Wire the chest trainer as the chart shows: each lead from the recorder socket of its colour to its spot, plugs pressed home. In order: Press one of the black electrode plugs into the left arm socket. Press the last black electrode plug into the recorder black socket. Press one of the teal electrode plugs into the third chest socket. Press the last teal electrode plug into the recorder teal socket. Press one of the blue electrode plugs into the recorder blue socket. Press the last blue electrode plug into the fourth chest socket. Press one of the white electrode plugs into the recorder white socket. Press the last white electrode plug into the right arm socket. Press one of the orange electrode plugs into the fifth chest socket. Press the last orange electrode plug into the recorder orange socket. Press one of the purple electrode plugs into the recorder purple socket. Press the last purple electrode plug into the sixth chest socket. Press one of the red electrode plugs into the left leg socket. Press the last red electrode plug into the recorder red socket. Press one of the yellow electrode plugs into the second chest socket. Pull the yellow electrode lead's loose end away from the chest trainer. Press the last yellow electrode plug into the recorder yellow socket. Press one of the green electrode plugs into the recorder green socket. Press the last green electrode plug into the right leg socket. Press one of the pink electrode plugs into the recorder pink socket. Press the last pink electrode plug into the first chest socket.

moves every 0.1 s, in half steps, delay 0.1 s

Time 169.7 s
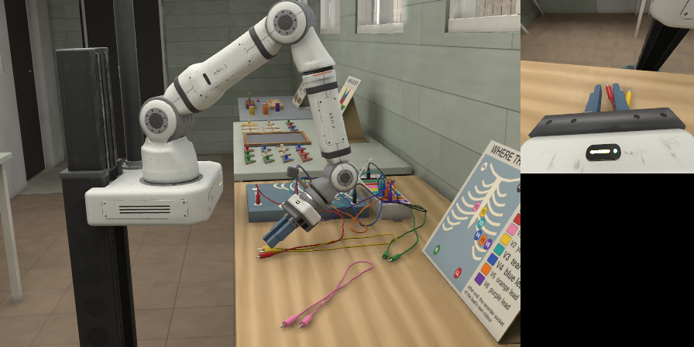C513 R507618573424562478473500596021e520494596

R536492511501502499500
hold
hold
hold
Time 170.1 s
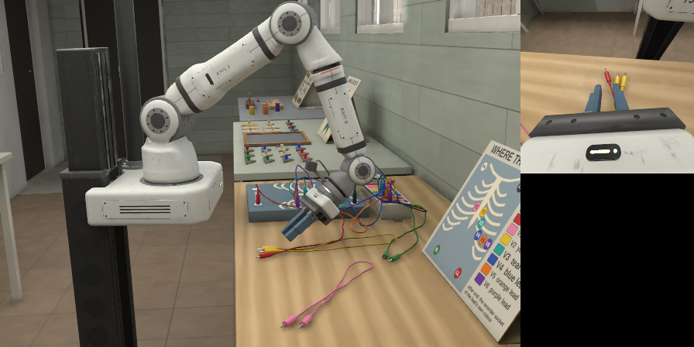C513 R513617575424562479474500597021e521494597

R484508494499492501500
R467518489499482501500
R451526486500476500500
R449530485500476500500
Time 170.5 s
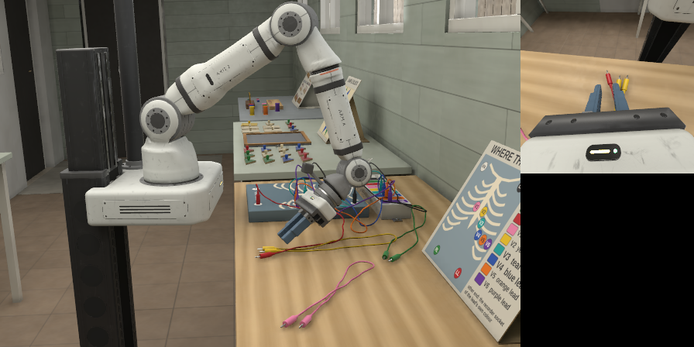C513 R509619573426561473466500594021e522494597

R458532487500482500500
R475532492500490500500
R490526496
R496518499
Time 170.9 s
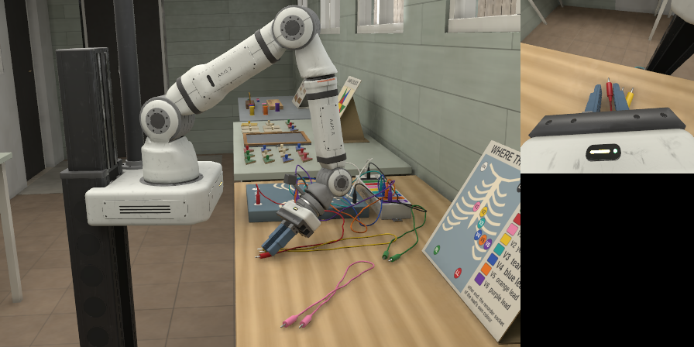C513 R502626571429561465456500590020e524498597

hold
R500508500501500499480
hold
hold
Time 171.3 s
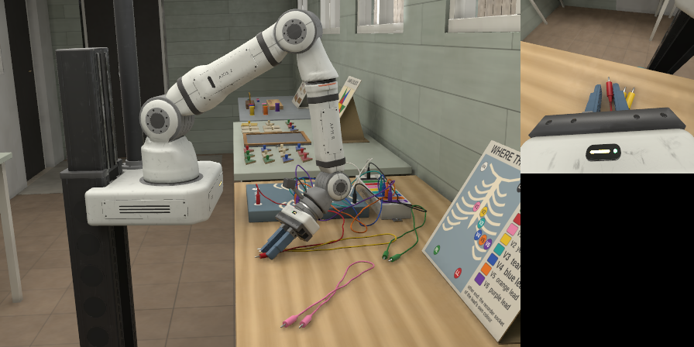C513 R501626571429561466456500590018e524498597

hold
hold
hold
R501480496
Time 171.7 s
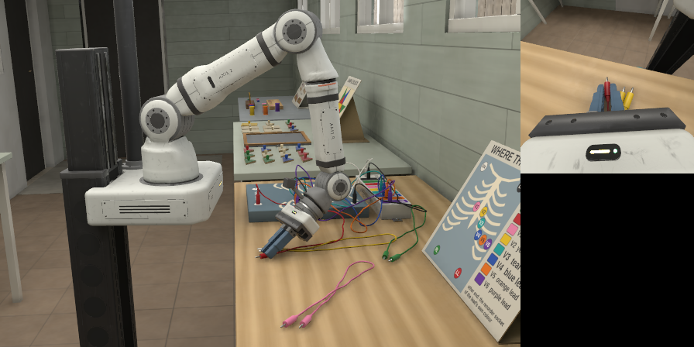C513 R501626571429561466456499590010e524498597

R501450496500498500500
R500410500
R503388508501498501500
R512380519507494501500
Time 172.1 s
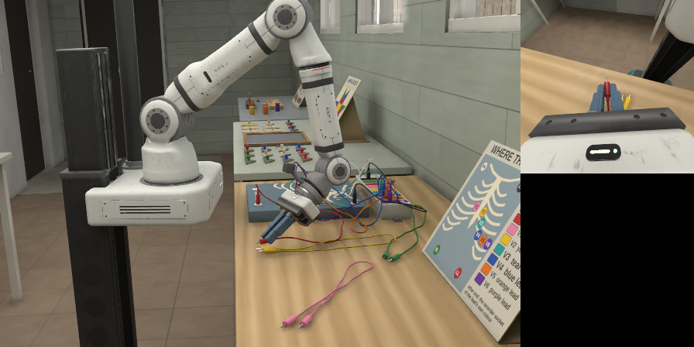C513 R502611571430562465455499589010e515485599

R522386536514490499500
R542406561521486497500
R559428581531480495500
R570450596537476495500
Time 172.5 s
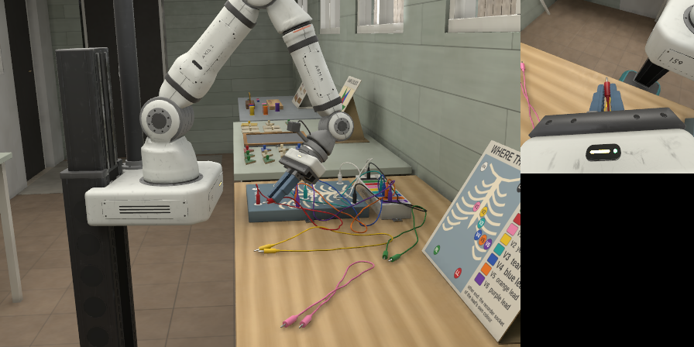C513 R510591582434568467446488583010e501470609

R574464603541474493500
R576474607544472493500
R579478610546470493500
R579480610546470493500
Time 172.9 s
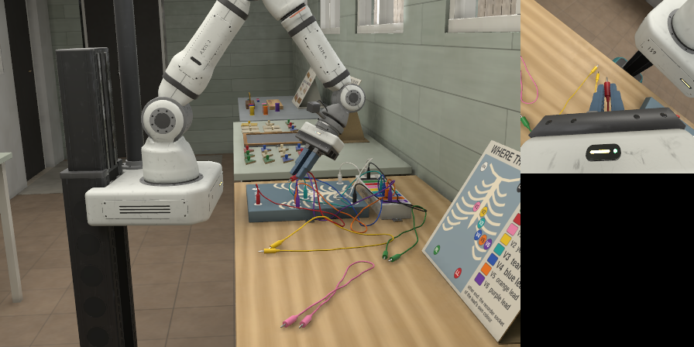C513 R525585604444579477430469565010e497466619

R580480611548470491500
R579484613548470491500
R579486613548470491500
R578490614549470493500
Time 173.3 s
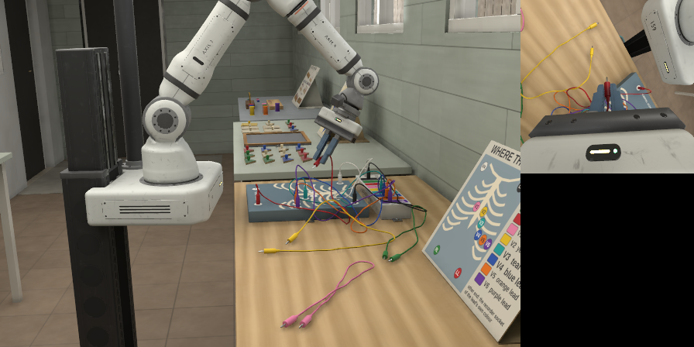C513 R541581626451587493417457536011e499468625

R579492613549468490500
R578494614550468488500
R578496614550468488500
R578498614549468487500
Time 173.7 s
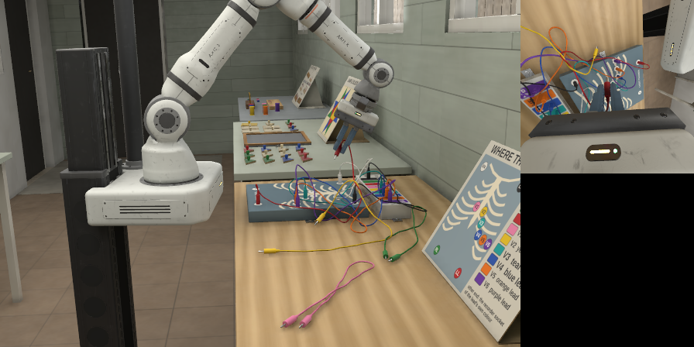C513 R557580649457589512410456501011e506473630

R578502614549468484500
R578502614550468483500
R576506613550468480500
R578510612548468479500
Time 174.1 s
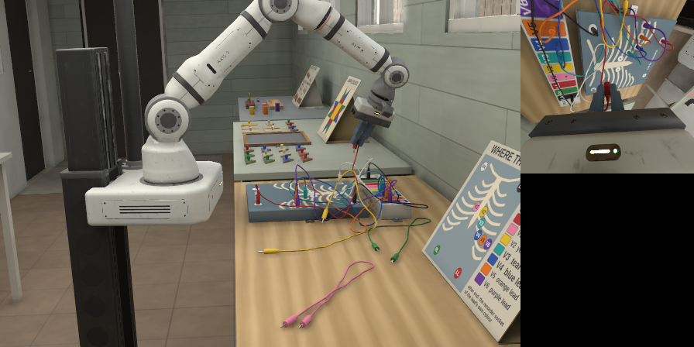C513 R572580671462586532410472468011e515483635

R573520608547470477500
R562544590541474481500
R547572568532482485500
R529590542519490490500
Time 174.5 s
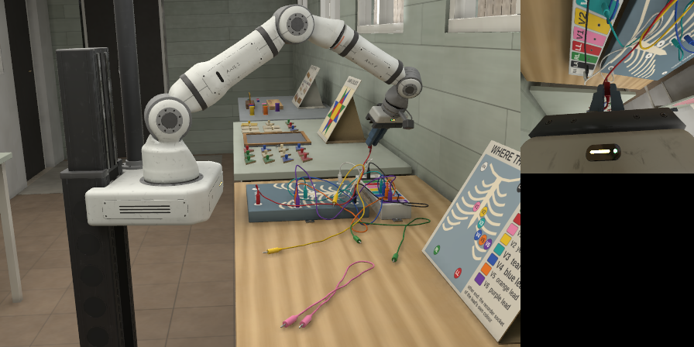C513 R585588689464580549416495447011e524498641

R516594525511496494500
R506584511
R501566501
R500538500
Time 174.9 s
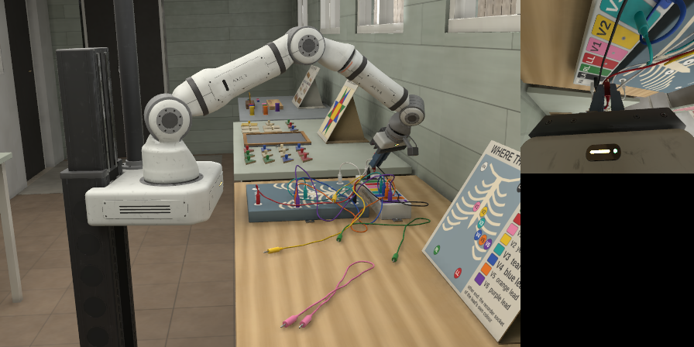C513 R587605692466578552417500445011e530509642

R500514500499500499500
R500500500
hold
R500496500
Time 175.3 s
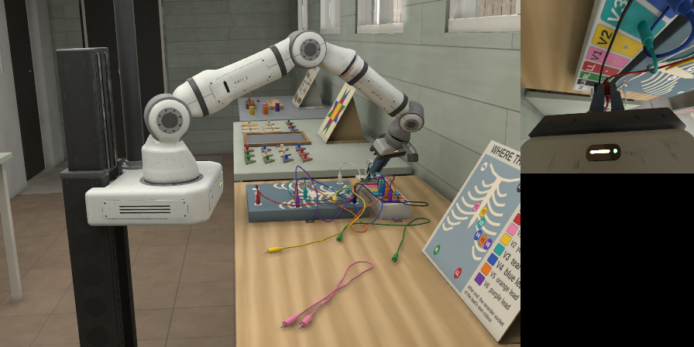C513 R587607692466579551417500445011e530510643

R499474501503510500500
R499452504503522500500
R498442506504542501500
R499448507504556504500
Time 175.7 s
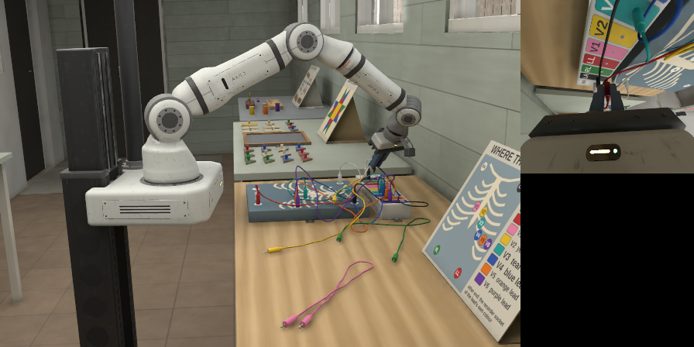C513 R587599693474578557409501458011e526501641

R499458507504566504500
R500464506503568503500
R499472504500570503500
R500476503500570503500
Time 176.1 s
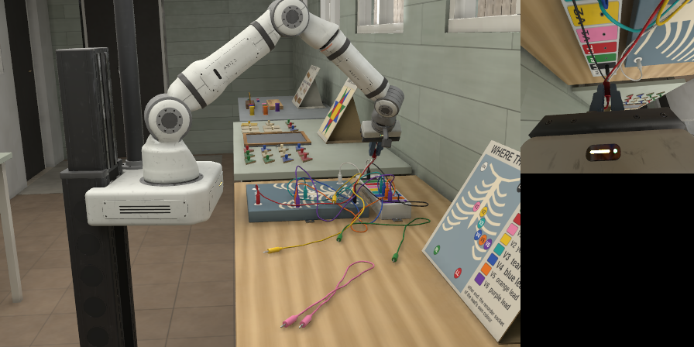C513 R587592695502576565400499505011e516486639

R500480503497570503500
R499482501497570503500
R499482501497570503500
R499484499496570502500
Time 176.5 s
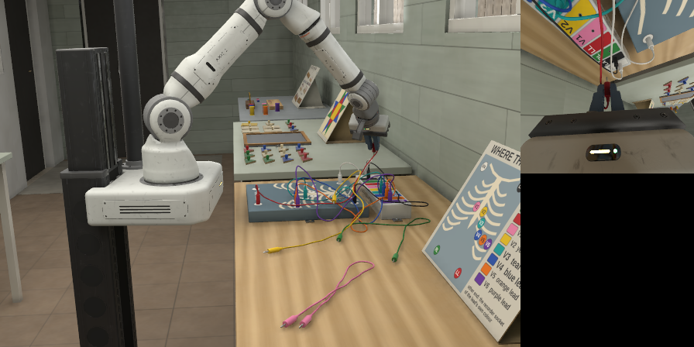C513 R587588695531577555415497553011e506476641

R498488496496568502500
R496492496496566502500
R496498496497550500500
R499498499499532499500
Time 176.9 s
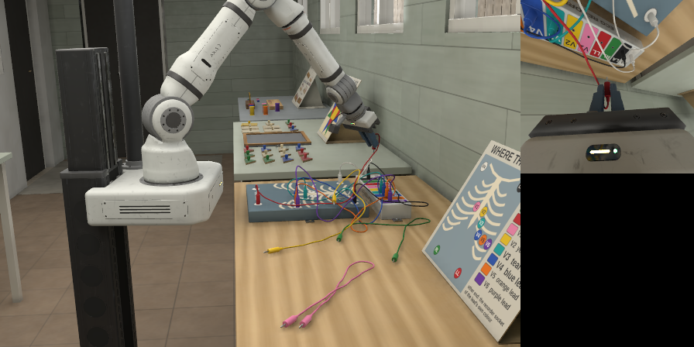C513 R587586694551579535446498584011e498471647

R500502497497522500500
R499504499497520500500
R497504500497518500500
R497500500500520500500
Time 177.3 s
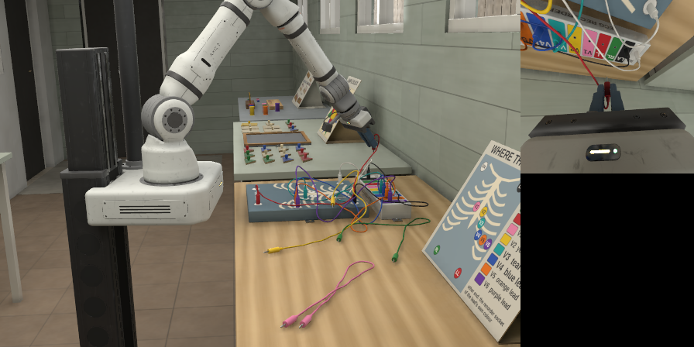C513 R586587694555580525459499591011e497471649

R499504499500524500500
R497522497500540497500
R496544496498550496500
R497566497498540496500
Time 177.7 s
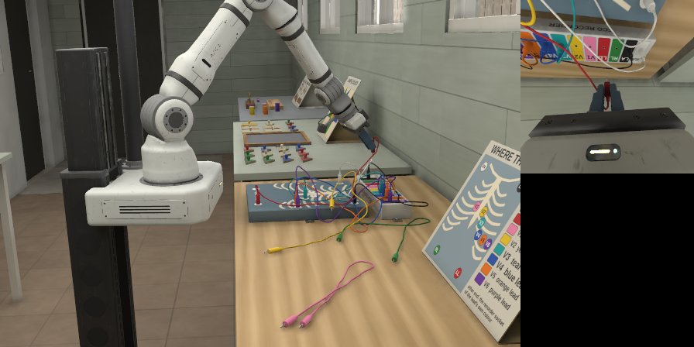C513 R586591694560579510484500599011e497474655

R499580499499522499500
R500574500501508499500
R499554501
R497528500
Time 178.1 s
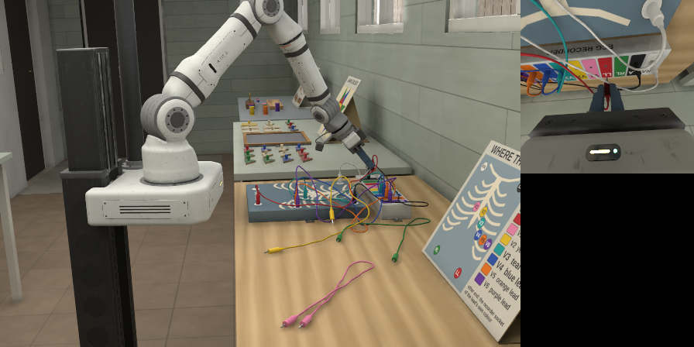C513 R585606694562578504494500600010e503483661

hold
hold
hold
hold
R504508498
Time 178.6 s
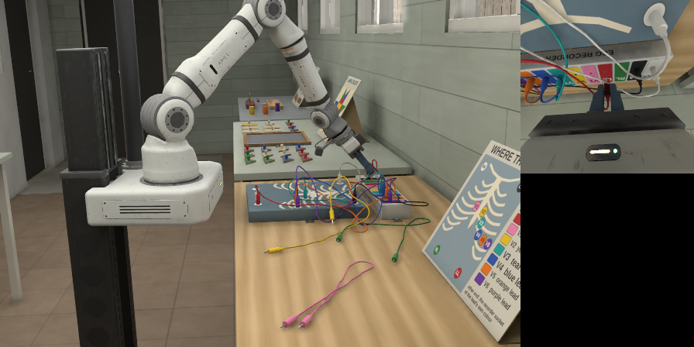C513 R585607693562578504494500600010e504483661

R507516498
R506520500
R503518500
R500516500
